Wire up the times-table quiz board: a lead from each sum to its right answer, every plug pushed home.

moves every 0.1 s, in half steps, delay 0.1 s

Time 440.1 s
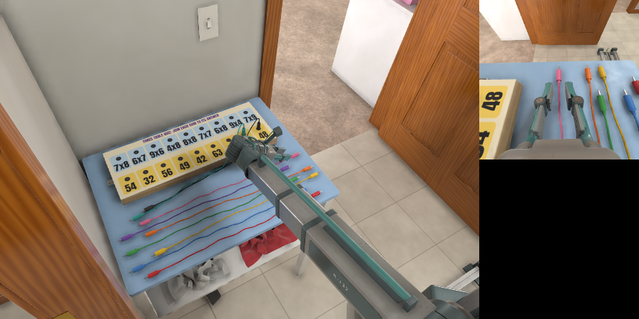C551 R544746455571557541550500413022e516708411

R550532530
R539530525500502500500
R524524515
R512518507
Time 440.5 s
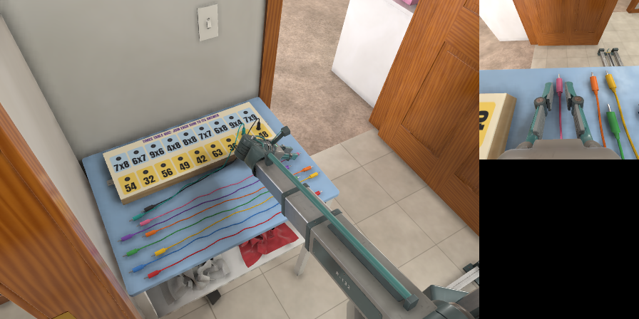C551 R552750460571557540549500413022e522713416

R504514502
hold
hold
hold
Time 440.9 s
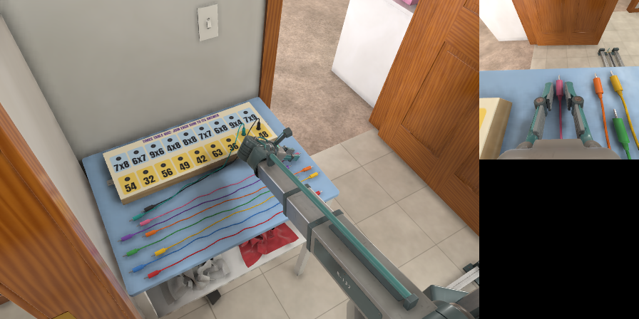C551 R553753461572557540549500413022e524715417

R500502500500500500478
hold
hold
hold
hold
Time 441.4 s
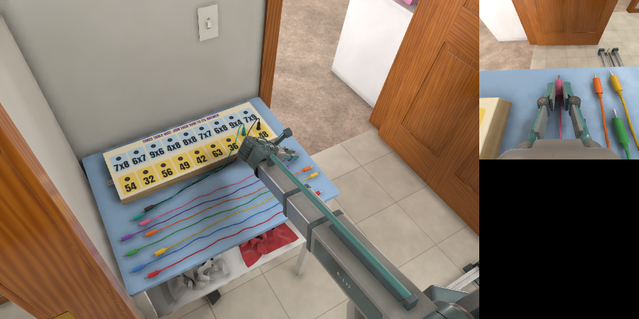C551 R553753461572557540549500413014e524715417

hold
hold
hold
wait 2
R498480501498500504500
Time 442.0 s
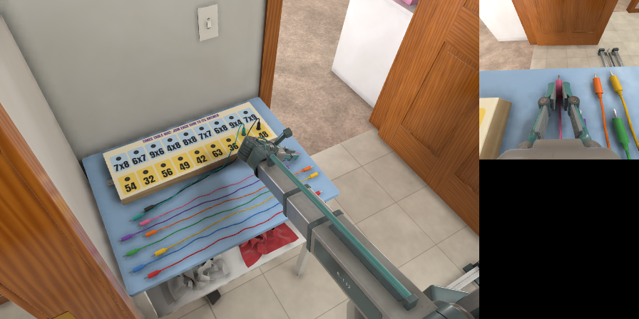C551 R553753461572557540549500413011e524715417

R498456501495498508500
R492430503489496516500
R486412504484494527500
R479406508479492535500
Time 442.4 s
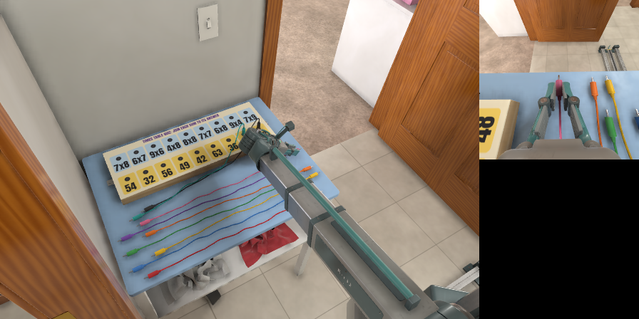C551 R553747461569562539550500413011e525707417

R477404508479490537500
R475404509476490537500
R472408508476490537500
R464416511475490535500
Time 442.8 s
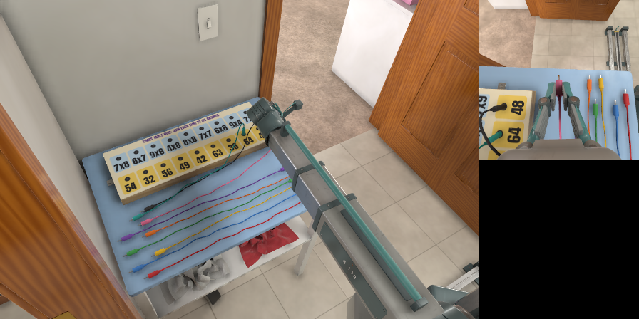C551 R548728463549581532555500416011e530684421

R451426512475490535500
R437438516475490535500
R426448518473492536500
R420458520473492536500
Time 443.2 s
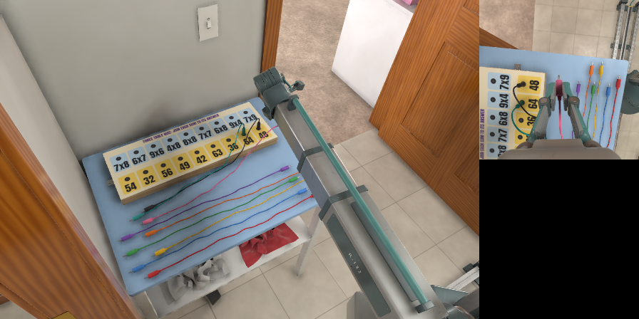C551 R539715465528594521560500420011e533666429

R416464520472492534500
R411474521472490534500
R410482522470490535500
R408494523470490535500
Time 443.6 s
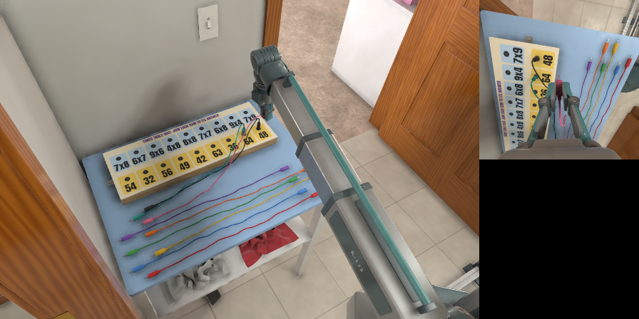C551 R526710468509599507563500423011e530657441

R408502523469490534500
R407508521471490533500
R411514521470492531500
R424530518468492532500
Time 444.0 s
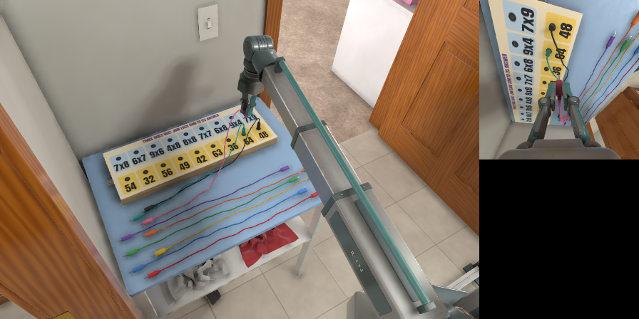C551 R507709473487598487569500427011e525656456

R439550515468492532500
R457572511468492532500
R472588508470492531500
R486594504476492525500
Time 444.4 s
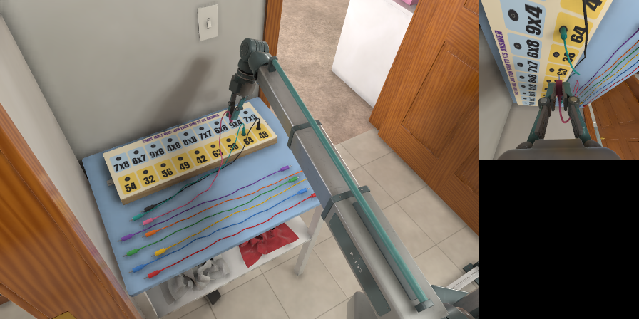C551 R497719475470589467572500431011e523667469

R495592503482494516500
R500576500489498509500
R500556500
R500532500
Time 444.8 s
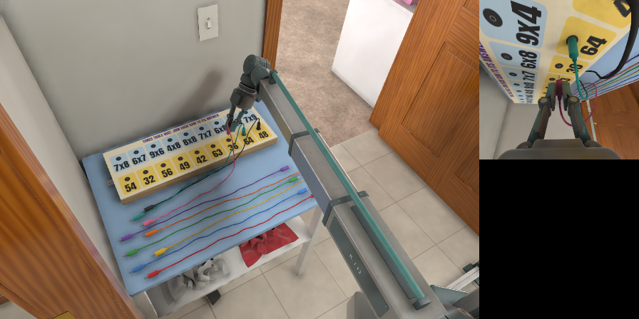C551 R496733476462582457575500433011e526685477

hold
hold
hold
hold
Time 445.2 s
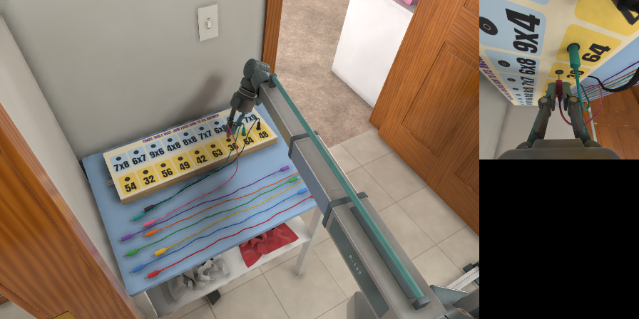C551 R496737476461582457574500433011e526689477

hold
hold
hold
hold
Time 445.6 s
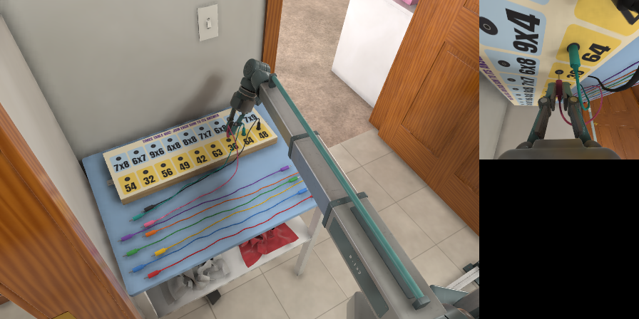C551 R496737476462582457574500433011e526689477

hold
hold
hold
hold
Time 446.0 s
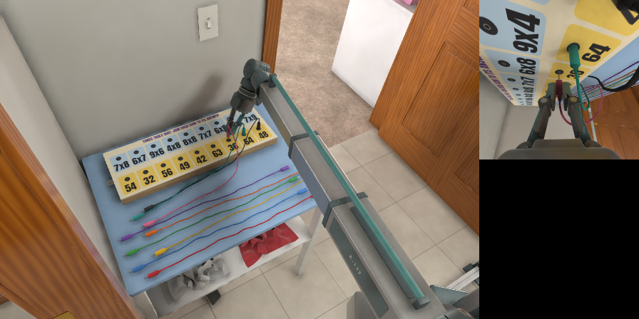C551 R496737476462582457574500433011e526689477

R502504499
R503508501
R503514501
R501516502
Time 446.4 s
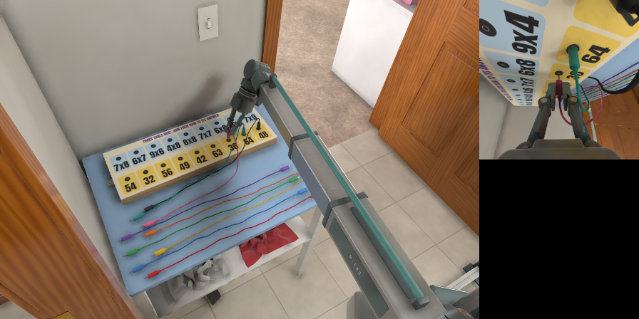C551 R496737476462582457574500433011e526690477

R500520500
R500522500
R500524500
R500526500
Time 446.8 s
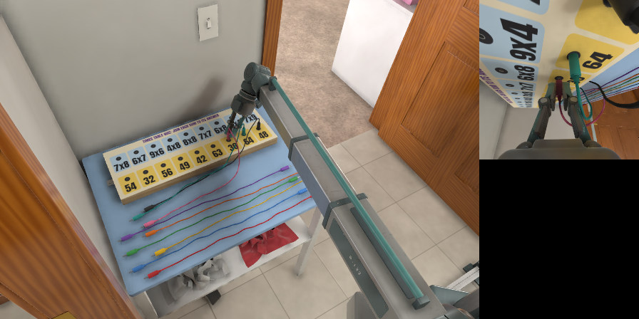C551 R496740476461582457574500433011e526693477

R500528500
R500526500
R500524500
R500522500
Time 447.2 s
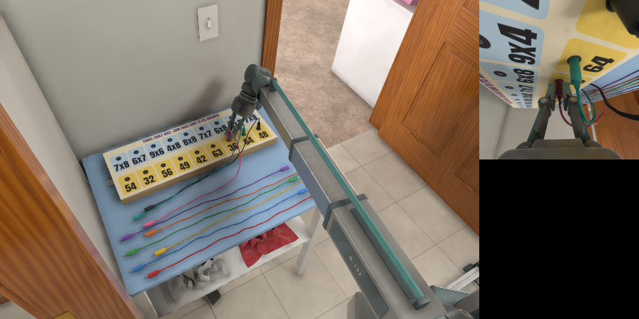C551 R496742476460581457574501433011e527694477

R500512500
R500502500
R500500500
R500498500
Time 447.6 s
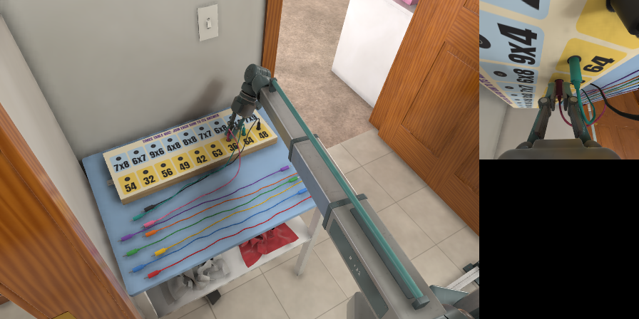C551 R496742476461581457574500433011e527694477

hold
hold
hold
R500498500500498500510
hold
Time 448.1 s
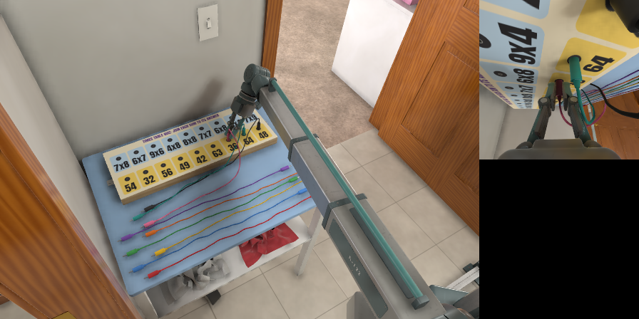C551 R496742476461582457574500433011e526694477

hold
hold
R501498502
R507482507502502499500
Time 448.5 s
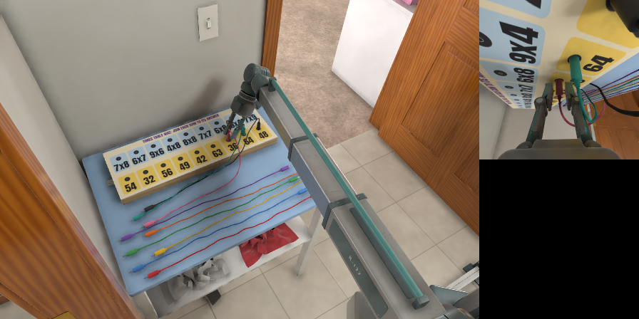C551 R496742476462582457575500434021e526694477

R513462513504502495500
R519444511513504487500
R522434505522506479500
R522432493529508475500
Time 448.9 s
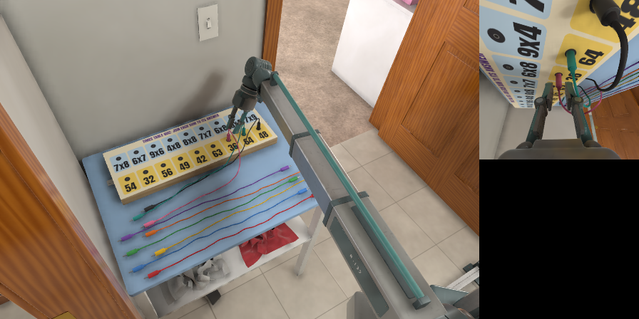C551 R498736478464584460574500433021e527688477

R519432485531510471500
R522438479531510471500
R523446473530510469500
R530460465530510469500
